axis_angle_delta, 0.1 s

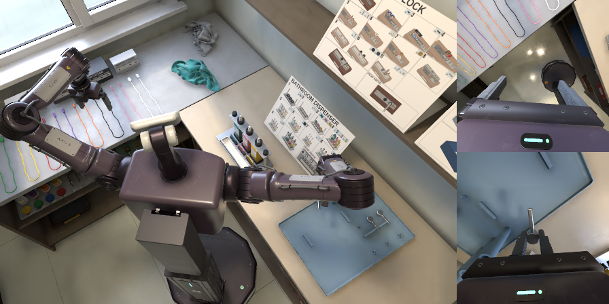R 227 -492 884, 0 0 -100, -7 100 0, 24. L 398 442 1180, 0 0 -100, 0 -100 0, 110. Base. Camera -359 -270 2190, 50 12 -86, 13 -99 -6

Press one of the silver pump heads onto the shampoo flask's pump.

right position: 2.4 5.9 1.3; rotation: 0.00 0.01 -1.00 11.0; gripper: 0.0
base: 0.0 0.0 0.0
